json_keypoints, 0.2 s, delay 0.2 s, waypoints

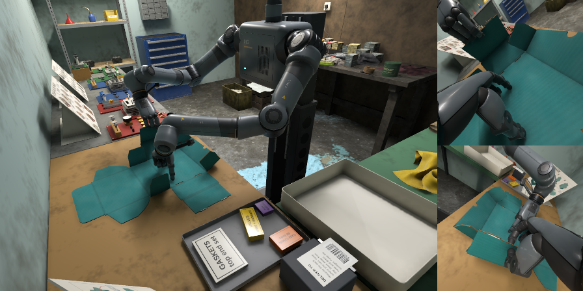R 557 -150 126, -10 -9 -99, 8 99 -10, 0, tips 17 38 107, 24 53 108, 6 44 66, -13 42 58. L 585 32 17, 1 -1 -100, -3 100 -1, 59, tips 16 5 123, 28 -97 125, 6 -44 74, -13 -41 66. Base. Camera 797 857 597, -42 -76 -50, -86 50 -5
{"right": {"points": [569.0, -139.4, 244.8, 556.6, -160.3, 126.8, 558.2, -140.5, 124.8], "thumb": [17.3, 38.2, 107.1], "index": [24.5, 52.8, 107.5], "middle": [5.6, 44.3, 65.9], "ring": [-13.4, 42.0, 58.4]}, "left": {"points": [584.2, 33.2, 136.8, 583.8, 71.7, 16.6, 586.2, -7.0, 17.1], "thumb": [15.9, 4.6, 122.8], "index": [28.2, -97.5, 124.6], "middle": [5.6, -43.9, 73.6], "ring": [-13.2, -40.6, 66.0]}, "base": [0.0, 0.0, 0.000]}

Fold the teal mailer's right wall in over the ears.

{"right": {"points": [568.4, -41.1, 246.2, 554.2, -78.4, 132.6, 555.5, -58.4, 127.7], "thumb": [20.3, 54.1, 98.0], "index": [23.5, 39.0, 97.7], "middle": [5.6, 45.1, 65.4], "ring": [-13.4, 42.1, 57.3]}, "left": {"points": [582.6, 37.8, 116.7, 581.0, 69.2, -3.4, 582.8, 5.5, -3.2], "thumb": [17.0, 1.4, 124.2], "index": [27.8, -94.4, 125.2], "middle": [5.6, -43.9, 72.8], "ring": [-13.2, -40.6, 65.3]}}
